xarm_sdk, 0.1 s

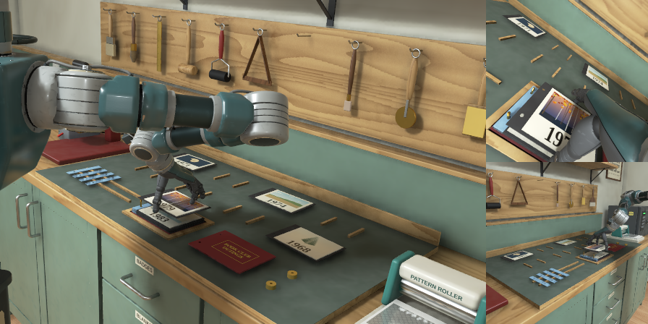R 430 -245 76, 7 7 -99, 81 -59 2, 96, tips 12 -9 123, 24 127 113, 4 117 125, -15 127 113, -28 77 109. Base. Camera -817 -535 612, 95 8 -31, 11 -99 6
arm.set_servo_cartesian([429.6, -245.1, 75.6, 179.0, -5.9, 53.8])
arm.set_gripper_position(850)
arm.move_thumb(11.9, -8.5, 123.3)
arm.move_index(23.7, 127.0, 112.9)
arm.move_middle(4.1, 117.1, 125.1)
arm.move_ring(-14.5, 127.1, 112.5)
arm.move_little(-27.6, 76.6, 108.9)
base.move(0.0, 0.0, 0.0)

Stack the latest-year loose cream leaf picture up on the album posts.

arm.set_servo_cartesian([437.0, -231.2, 73.0, 179.1, -5.9, 54.3])
arm.move_thumb(11.2, -1.0, 124.9)
arm.move_index(23.7, 127.2, 113.2)
arm.move_middle(4.0, 109.9, 127.3)
arm.move_ring(-14.5, 127.2, 112.4)
arm.move_little(-28.1, 77.1, 109.1)
base.move(0.1, 0.1, 0.0)
